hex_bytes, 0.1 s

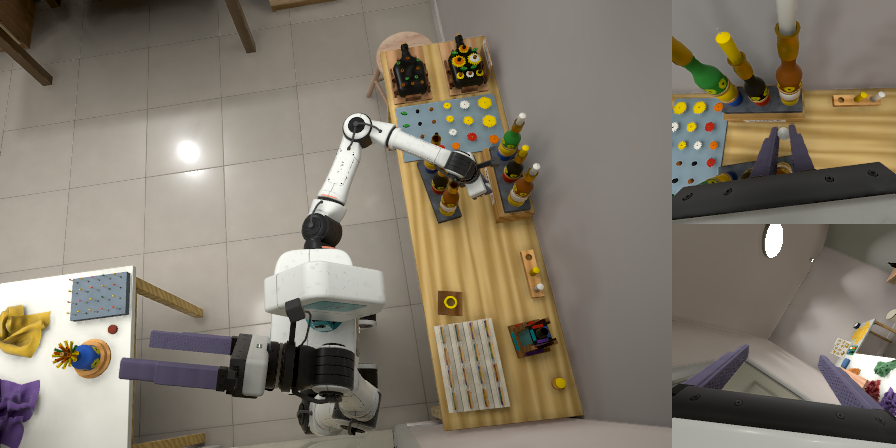R -329 671 62, -97 -24 8, -20 91 36, 128. L 323 1481 632, 45 89 11, 24 -1 -97, 19. Base. Camera 1694, -10 94 33, 99 10 0

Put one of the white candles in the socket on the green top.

8008008008008008000007CD71175A800800800FFF800800800
